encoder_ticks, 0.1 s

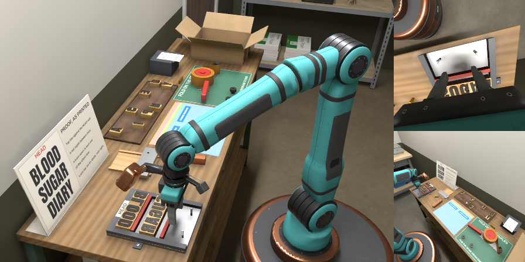R joints -19 -3 114 0 69 43, 578 178 54, 0 0 -100, 40 92 0, 55. Camera 662 1046 942, -13 -81 -57, -99 14 2
1832,2019,3343,2049,2831,2532,55

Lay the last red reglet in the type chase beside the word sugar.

1832,2024,3356,2048,2813,2531,55
